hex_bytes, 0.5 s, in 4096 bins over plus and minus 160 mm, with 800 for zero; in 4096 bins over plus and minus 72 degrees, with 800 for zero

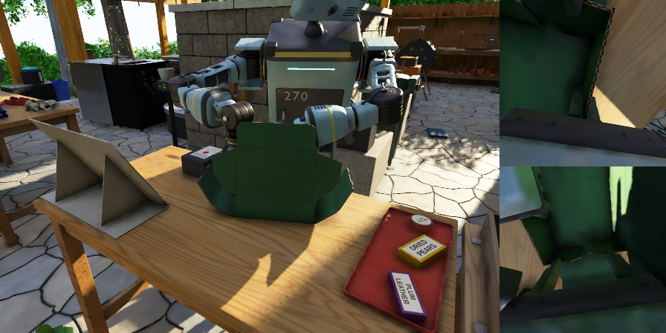R -36 426 829, 1 100 3, -16 3 -99, 81. L 67 494 888, -18 98 2, 17 1 99, 3. Base. Camera 511, 0 42 91, 100 1 0

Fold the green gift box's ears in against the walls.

80882B8567B5808806451800800800800800800FF8800800800
